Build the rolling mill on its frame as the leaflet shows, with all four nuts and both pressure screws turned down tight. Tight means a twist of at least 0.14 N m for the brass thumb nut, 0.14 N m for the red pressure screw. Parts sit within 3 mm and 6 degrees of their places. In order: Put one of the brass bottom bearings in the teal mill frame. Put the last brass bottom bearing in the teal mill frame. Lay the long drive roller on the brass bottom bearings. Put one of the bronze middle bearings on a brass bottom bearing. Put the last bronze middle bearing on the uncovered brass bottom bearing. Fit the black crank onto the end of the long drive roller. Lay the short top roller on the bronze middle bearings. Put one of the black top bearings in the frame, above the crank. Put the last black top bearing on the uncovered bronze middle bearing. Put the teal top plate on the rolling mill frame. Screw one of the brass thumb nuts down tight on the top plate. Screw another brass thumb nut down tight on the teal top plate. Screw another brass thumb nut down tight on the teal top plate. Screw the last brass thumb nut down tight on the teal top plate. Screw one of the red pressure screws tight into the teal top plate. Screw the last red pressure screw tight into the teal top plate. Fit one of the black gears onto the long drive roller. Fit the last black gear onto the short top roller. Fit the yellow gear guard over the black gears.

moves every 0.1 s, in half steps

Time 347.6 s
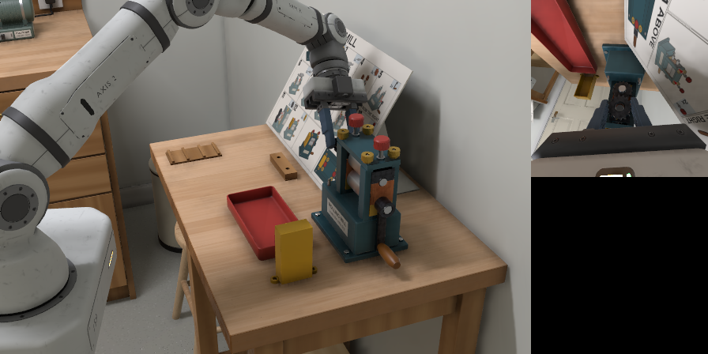C528 R534632524511568427593518531040e466556507

R503498490
R503498490
R503498490
R503500490
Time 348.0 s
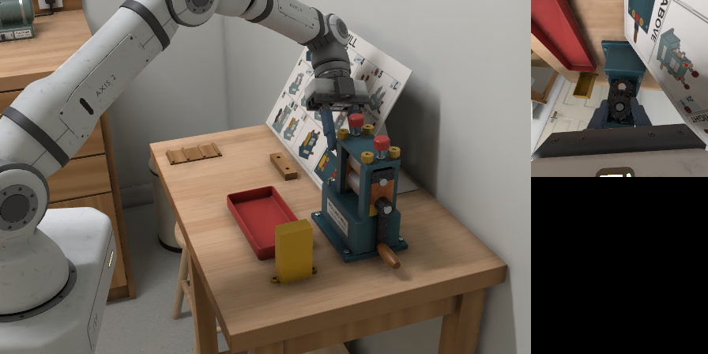C528 R534632522511568428593518531040e467555506

R503500490
R503498490
R503498490
R502498491
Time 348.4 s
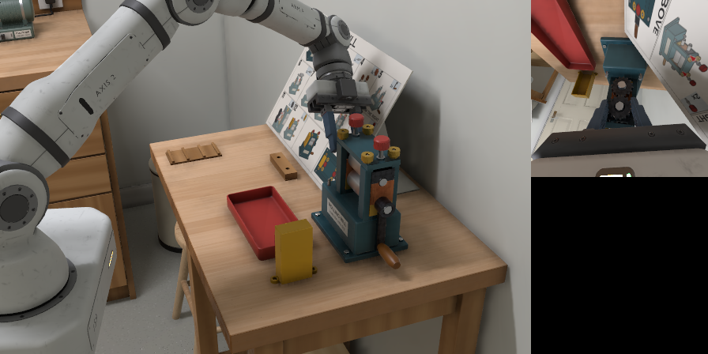C528 R535632520511568427593518531040e467554505

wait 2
R500500500
hold
R500500500500500500510
R500498500500500500509
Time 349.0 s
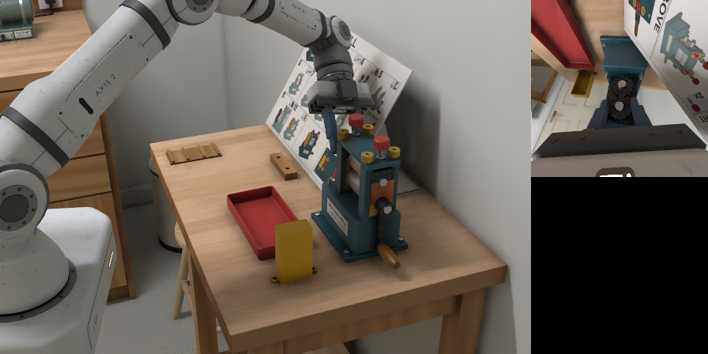C528 R535632519511568427593518531040e467554504

hold
hold
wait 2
R497488510
R494476524
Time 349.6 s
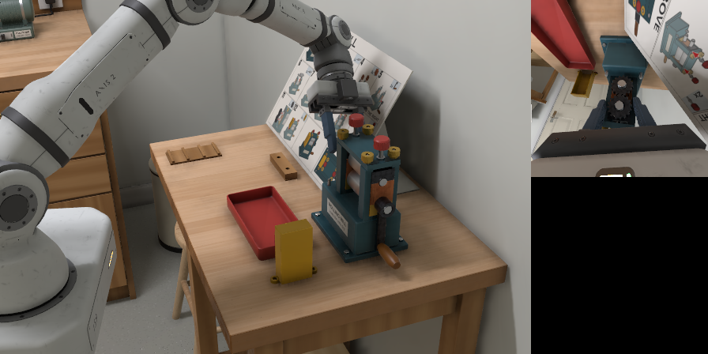C528 R535631520511568427593518531049e467554505

R487460540
R476452544504500501506
R455450528512500501500
R439454501519502502510
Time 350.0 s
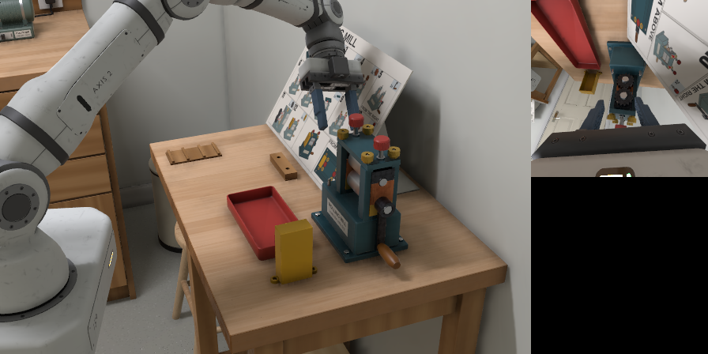C528 R530623527511571430593517532055e463551506

R428466462528502504500
R425480434538502504507
R431492413542502505500
R441500403544504506504
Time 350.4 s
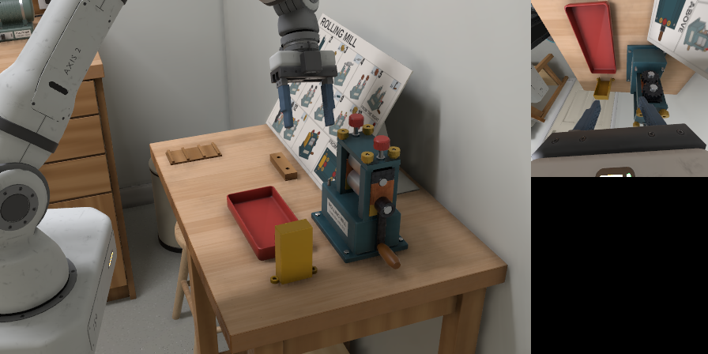C528 R516618516509585448593512535069e450529489

R456510400544504506500
R466518397544504506500
R474526396542504505500
R483534398542504505500
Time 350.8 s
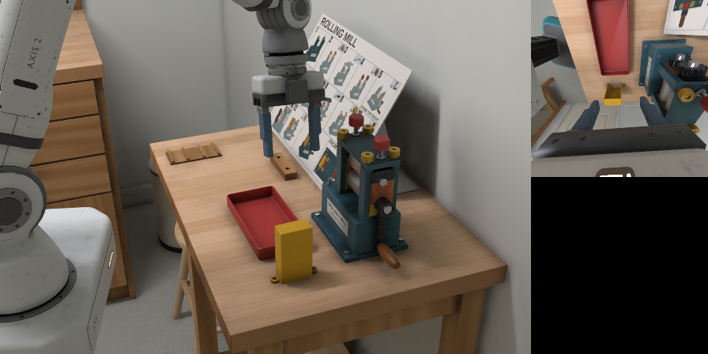C528 R508622495504597476594505535073e440516468

R495546405538502504500
R502554413532502505500
R506560436520502503500
R506560459510500503500
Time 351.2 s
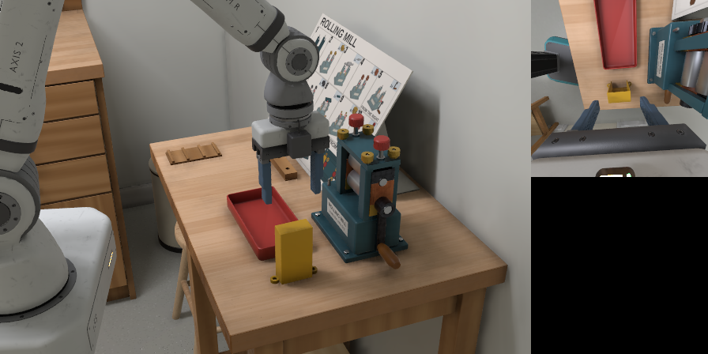C528 R508632478501600498594499534073e440514458

R503548482504500501500
R499534494
R500516500
hold
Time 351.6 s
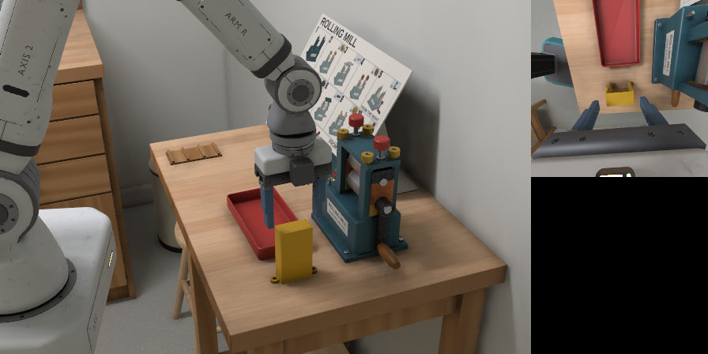C528 R509640476501600500594499534073e445516458

hold
hold
R500512500
R500524500
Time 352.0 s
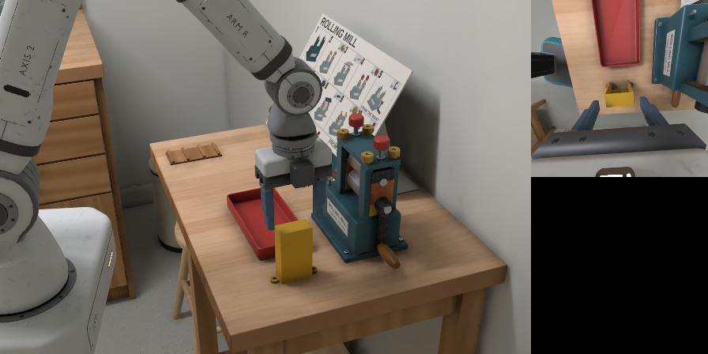C528 R509641476501600500594499534073e446516458

R500534500
R500534500
R500532500
R500524500
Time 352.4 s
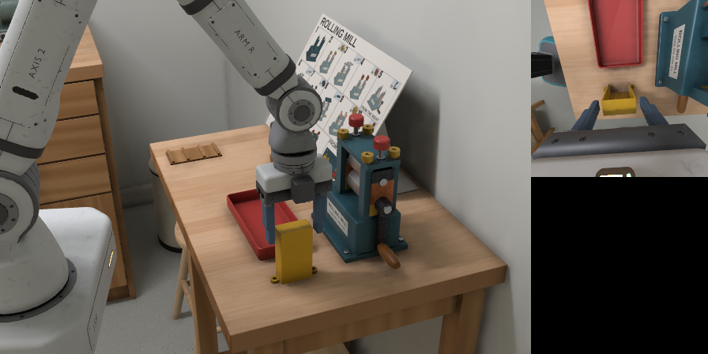C528 R509648476501600500594499534073e451519459

hold
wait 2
R500500500500500500460
R500500500500500500460
R500500500500500500460
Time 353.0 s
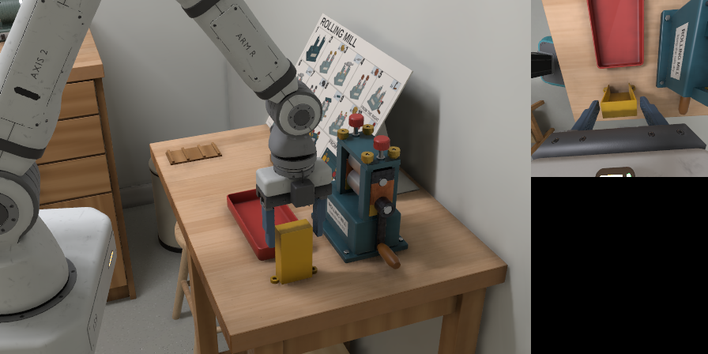C528 R509649476501600500594499534073e452520460

hold
hold
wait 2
R500500500500500500460
R500500500500500500460
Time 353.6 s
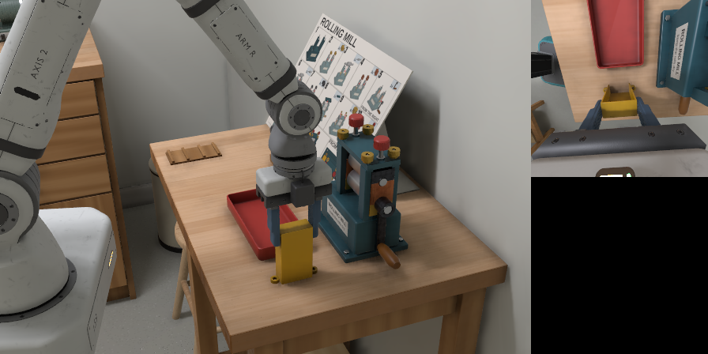C528 R509649476501600500594499534056e452520460

R500500500500500500490
R500500500500500500490
R500500500500500500490
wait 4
R500484500
R500466503500502500500
R499444512500510500500
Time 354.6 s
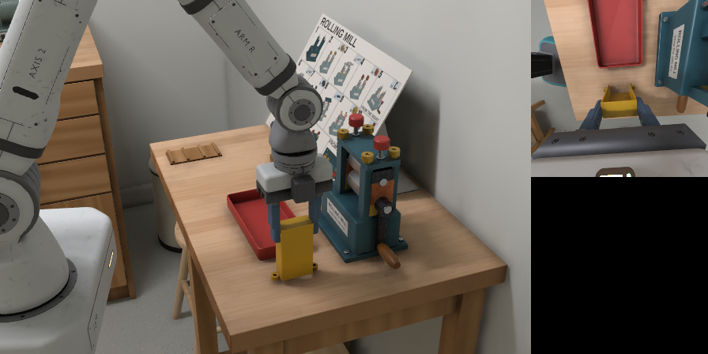C528 R509646476501600500594499534056e450518459

R499428524500524500500
R502418540498554499500
R503418548500580500500
R502424552500596500500
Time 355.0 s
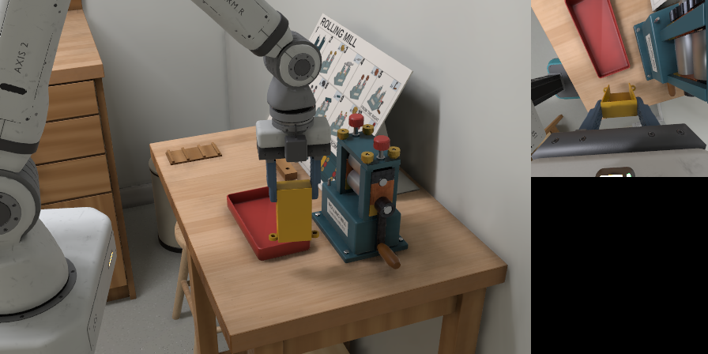C528 R509631483501600500600499500056e441514459

R504432551500602500500
R505436552500604500500
R507440553500604500500
R510440556500604500500
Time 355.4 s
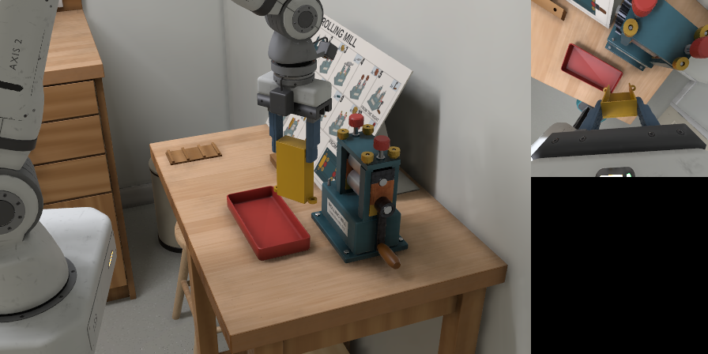C528 R510617493501600499575499434056e436513461

R511442554500604500500
R516442555500604500500
R517444556501602498500
R521446557501602498500
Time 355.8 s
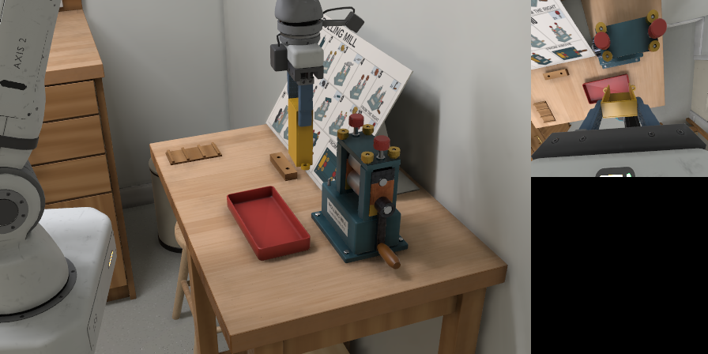C528 R513606505500600499513499401056e437514464

R523448556501604498500
R530450556501604498500
R537454554501602498500
R546458548501600498500
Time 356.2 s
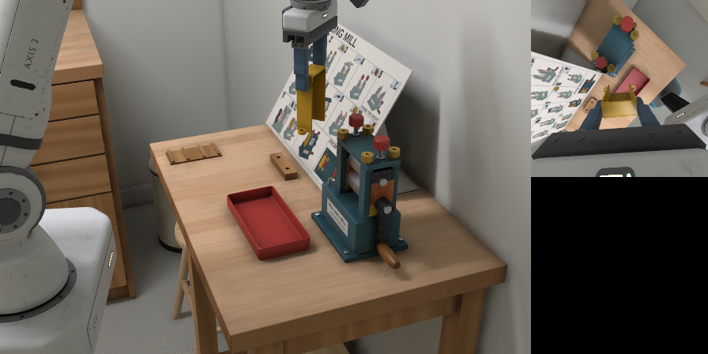C528 R517596515501600499451500413056e441517469

R555468540500594500500
R564484525500578500500
R567504509501558498500
R551526496501536498500
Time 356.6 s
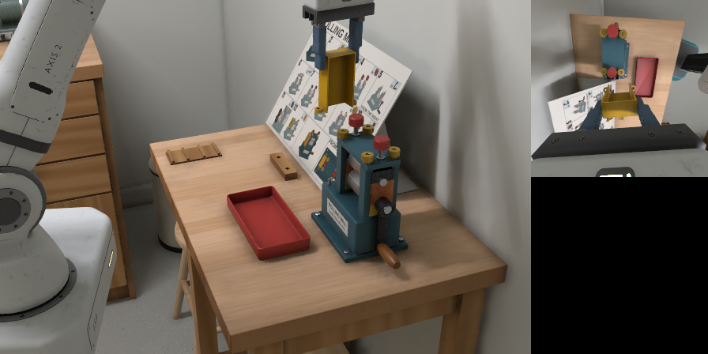C528 R530592522500600499409500459056e451523474

R529542492501520498500
R512542494
R504530498500504500500
R498514499
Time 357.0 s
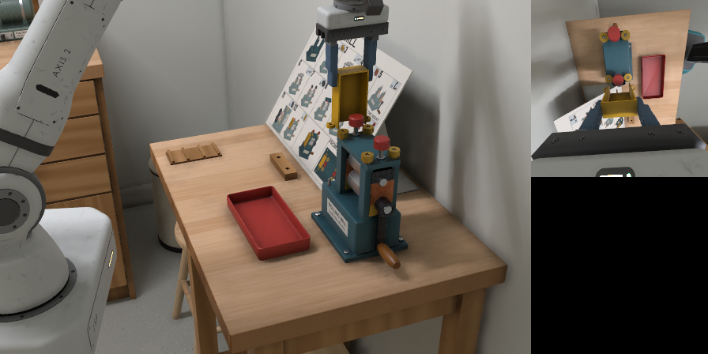C528 R535599521501600500405501468056e455525475

R497504500500500500500
hold
R500498500
hold
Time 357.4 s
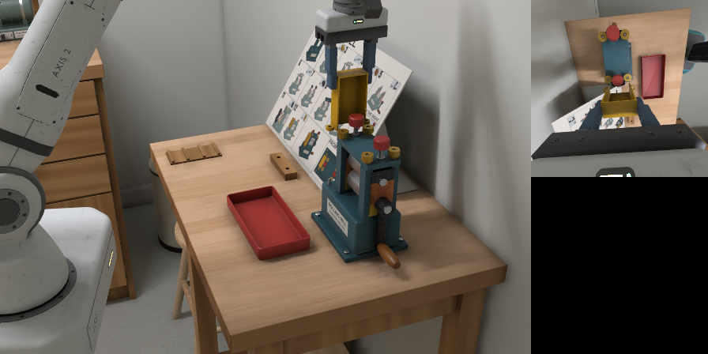C528 R534600521501600500405501468056e455525475

R500506500
R500520500
R500536500
R502550501
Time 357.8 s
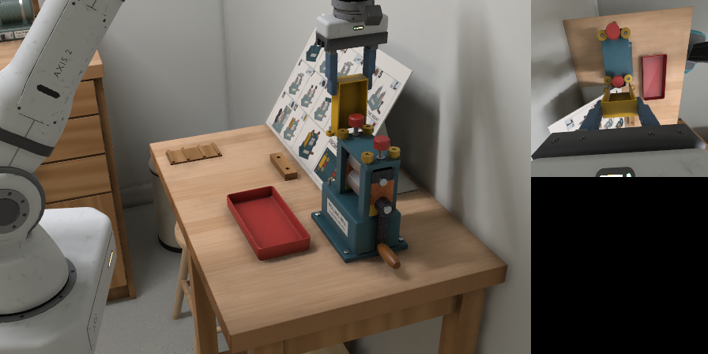C528 R535604521501600500405500468056e456526476

R500558500
R500560500
R500558500
R500556500
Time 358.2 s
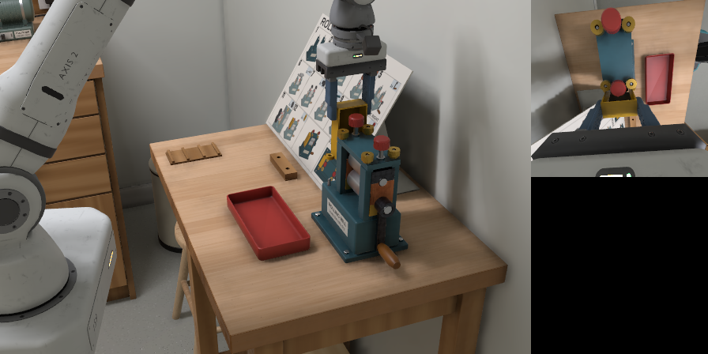C528 R535616521500600500405500468056e459528477

R498548499
R498536499
R498520499
hold
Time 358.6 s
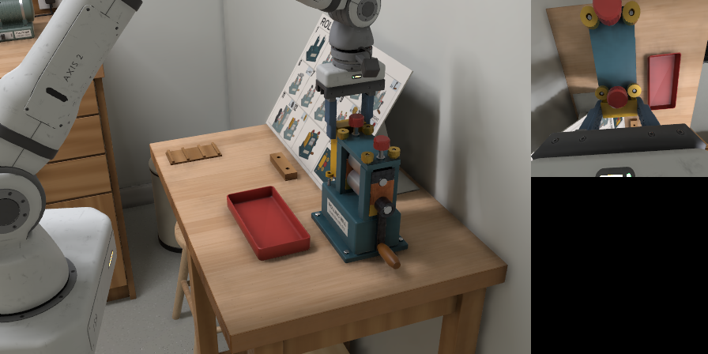C528 R535624521501600500405500468056e460530478

R500500500
R500498500
hold
hold
R498502499
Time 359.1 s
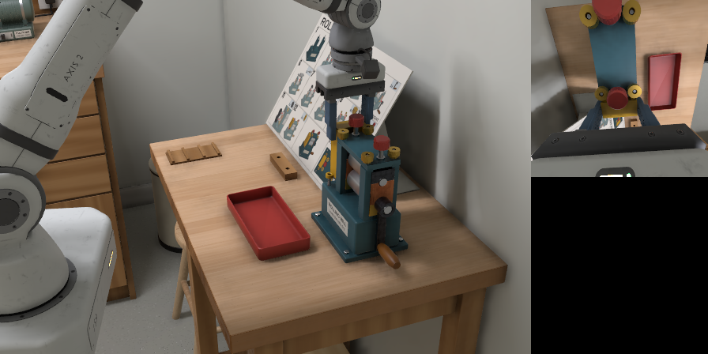C528 R535624521501600500405501468056e461530478

R498508499
R500512500
R500512500
R500510500
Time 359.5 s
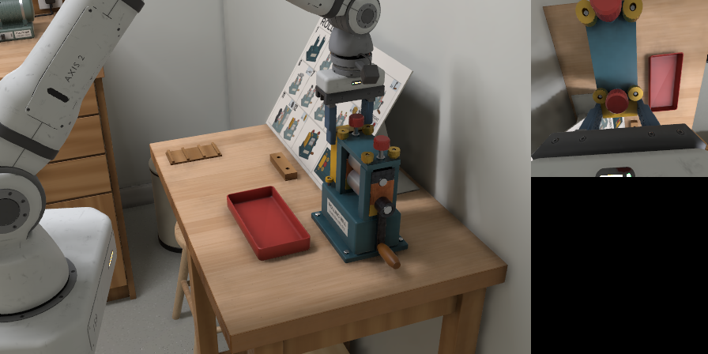C528 R535627521501600500405500468056e461531479

R500510500
R500510500
R500510500
R500506500
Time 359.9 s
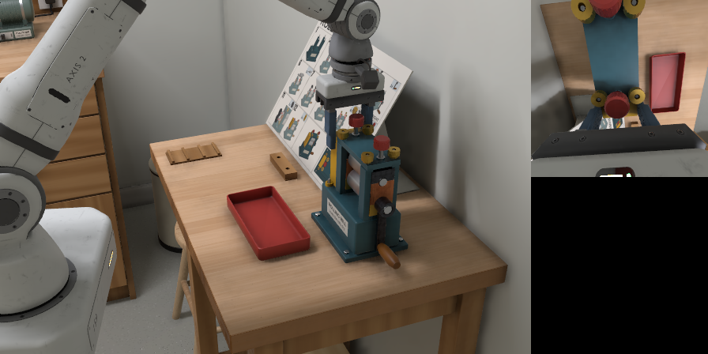C528 R535629521501600500405500468056e462531479

hold
hold
R500502500500500500510
R500502500500500500508
hold
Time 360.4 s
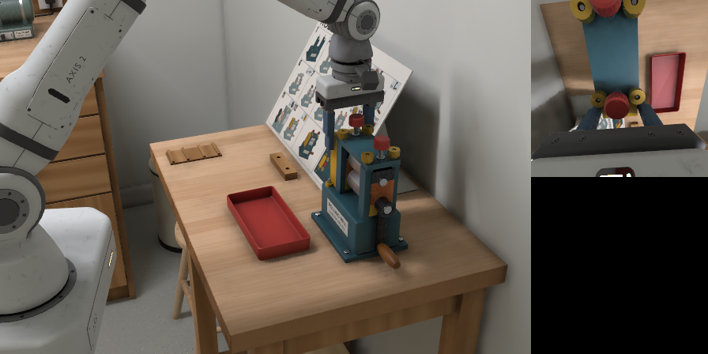C528 R535629521501600500405501468064e462531479

R500500500
hold
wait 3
R500486500
R500470500
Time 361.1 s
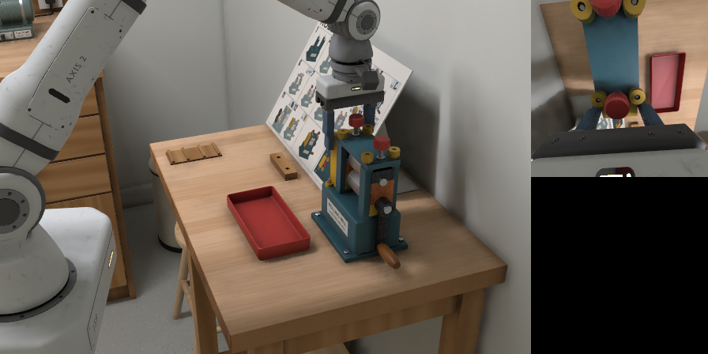C528 R535628521501600500405500468064e462531479

R494454501
R487444500
R464442500
R441446497
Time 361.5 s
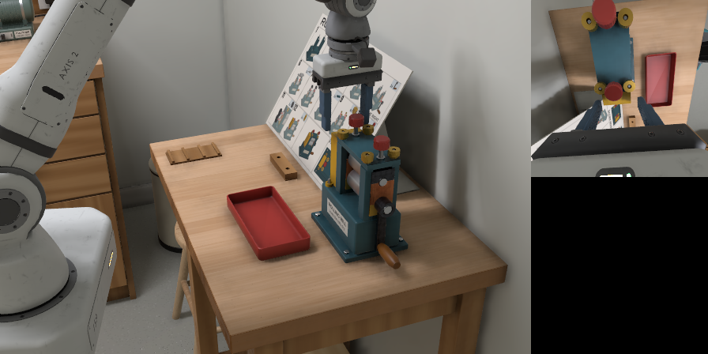C528 R532618521501600500405501468064e457527477

R419454490
R409460480
R407466466
R410468456
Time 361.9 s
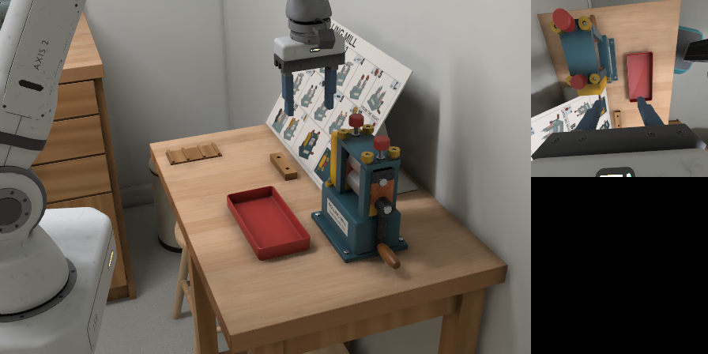C528 R515610517501600500405501468064e442517470

R422470447
R432472444
R448476447
R462478455
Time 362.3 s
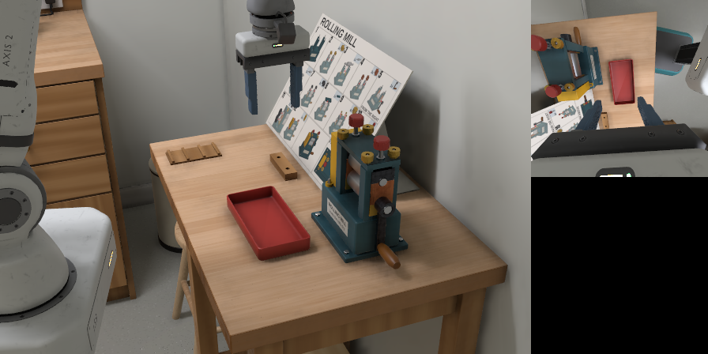C528 R501604506501600500405501468064e428511461

R476484466
R486490479
R493496489
R498498496
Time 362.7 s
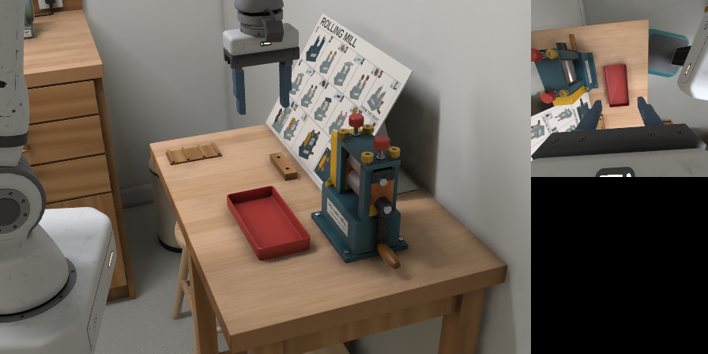C528 R497602501501600500405501468064e423509457

hold
hold
hold
hold
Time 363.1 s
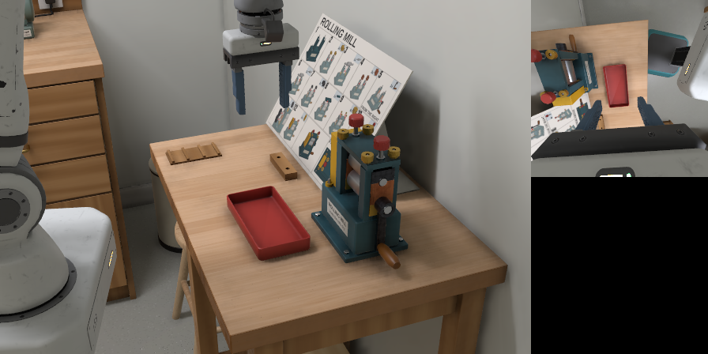C528 R497602501501600500405501468064e423509457

hold
hold
hold
hold
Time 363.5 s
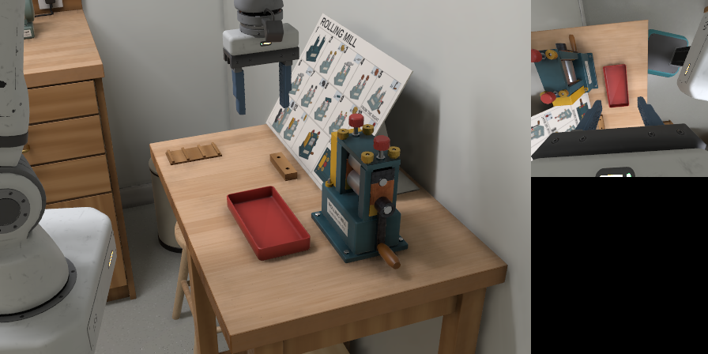C528 R497602501501600500405501468064e423509457

done
